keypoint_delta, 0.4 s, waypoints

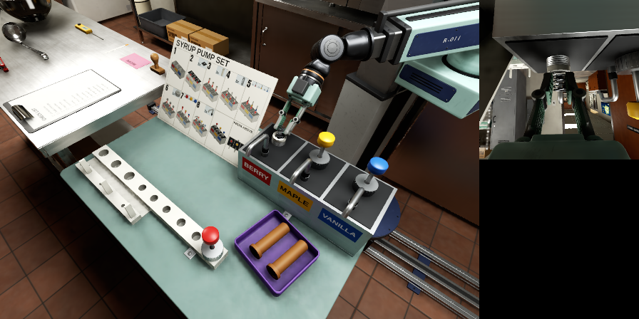R 130 464 533, -46 69 -56, 76 -2 -65, 19. Base. Camera 634, 1 75 66, 100 -2 0

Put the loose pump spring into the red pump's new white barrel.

R500500500489501510512501490 B500500500
